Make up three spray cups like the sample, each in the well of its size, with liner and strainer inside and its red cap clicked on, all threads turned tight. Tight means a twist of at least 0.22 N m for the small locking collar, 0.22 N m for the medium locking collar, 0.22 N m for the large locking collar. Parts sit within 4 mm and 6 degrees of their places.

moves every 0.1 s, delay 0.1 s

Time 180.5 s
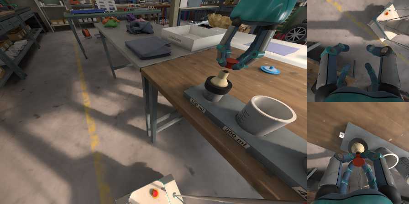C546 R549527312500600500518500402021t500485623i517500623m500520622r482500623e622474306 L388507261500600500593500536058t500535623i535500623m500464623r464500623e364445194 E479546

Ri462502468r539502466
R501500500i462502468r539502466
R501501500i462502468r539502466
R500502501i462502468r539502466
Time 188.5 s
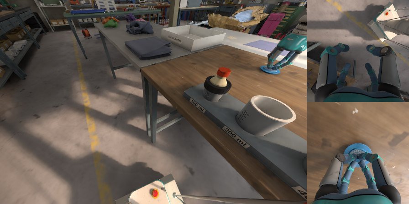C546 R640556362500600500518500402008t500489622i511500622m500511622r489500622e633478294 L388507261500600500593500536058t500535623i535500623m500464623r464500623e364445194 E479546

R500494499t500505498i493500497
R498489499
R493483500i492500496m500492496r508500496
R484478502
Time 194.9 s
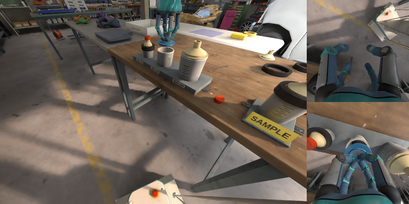C546 R515530369500600500518500402007t500490622i510500622m500510622r490500622e573477325 L388507261500600500593500536058t500535623i535500623m500464623r464500623e364445194 E479546

R500504499i490501495r510501495
Rt500508496i490501495r510501495
Ri490501495r510501495
Ri490501495r510501495
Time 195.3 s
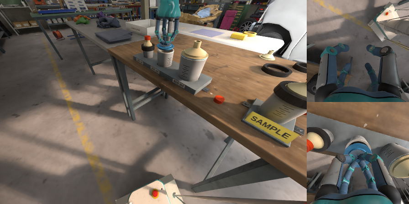C546 R515532369500600500518500402007t500490622i510500622m500510622r490500622e573479325 L388507261500600500593500536058t500535623i535500623m500464623r464500623e364445194 E479546

Ri490501495r510501495
R501498500i490501495r510501495
R502499501i490501495r510501494
R502499501i490501495r510501494
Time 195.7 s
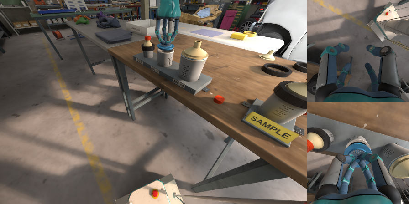C546 R515532369500600500518500402007t500490622i510500622m500510622r490500622e573479325 L388507261500600500593500536058t500535623i535500623m500464623r464500623e364445194 E479546

R502500501i490501495r510501495
R502500502i490502495r510502495
R502502501i490502495r510502495
R501503500i490502495r510502495
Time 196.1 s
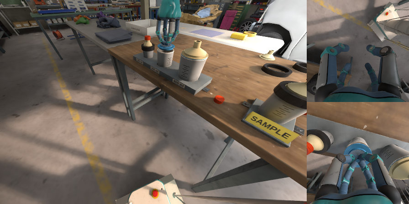C546 R516533370500600500518500402007t500490622i510500622m500510622r490500622e573479325 L388507261500600500593500536058t500535623i535500623m500464623r464500623e364445194 E479546

R500504499i490502495r510502495
R500504499i490502495r510502495
R500504499i490502495r510502495
R500504499i490502495r510502495
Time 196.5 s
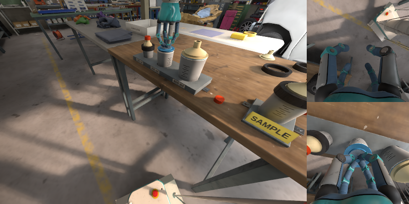C546 R516535370500600500518500402007t500490622i510500622m500510622r490500622e573480325 L388507261500600500593500536058t500535623i535500623m500464623r464500623e364445194 E479546

R500504499i490502494r510502494
R500503499i490502494r510502494
Ri490502495r510502495
R500498499i490502495r510502495
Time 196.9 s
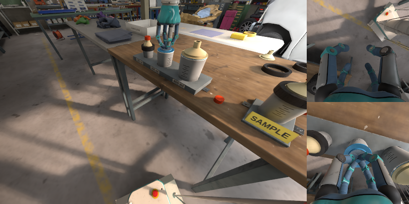C546 R516536370500600500518500402007t500490622i510500622m500510622r490500622e573480325 L388507261500600500593500536058t500535623i535500623m500464623r464500623e364445194 E479546

Ri490502495r510502495
Ri490502495r510502495
R501499499i490502495r510502495
Ri490502495r510502495
Ri490502494r510502494
Rt500507496i492502495m499491495r509502495
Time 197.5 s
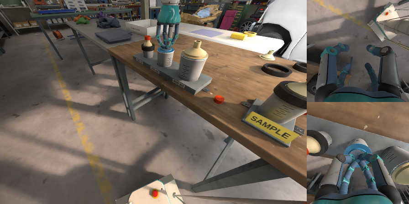C546 R516536370500600500518500402007t500490622i510500622m500510622r490500622e573480324 L388507261500600500593500536058t500535623i535500623m500464623r464500623e364445194 E479546

Rt500503498i496501498m500496498r504501498
R500498499t500499500i501500500m500501500r499500500
Rt500498500i502500500m500502500r498500500
R500497500t500497500i503500500m500503500r497500500
R500495500t500496500i504500500m500504500r496500500
R501491499t500490501i511500501m500511501r489500501
R504483499500494500500t500482501i519500501m500519501r481500501
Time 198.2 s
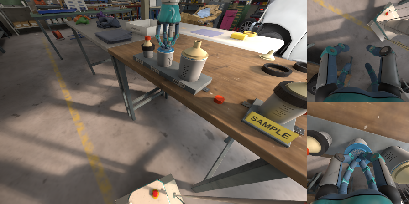C546 R516535370500600500518500402014t500486622i514500622m500513622r487500622e573480324 L388507261500600500593500536058t500535623i535500623m500464623r464500623e364445194 E479546

R509476499500485500500t500476501i525500501m500525501r475500501
R525474498500481500500t500473500i528500501m500528500r472500500
R544476496501480500500t500472500i529500500m500529500r471500500
R557483495501480500500t500472499i530500499m500530499r471500499
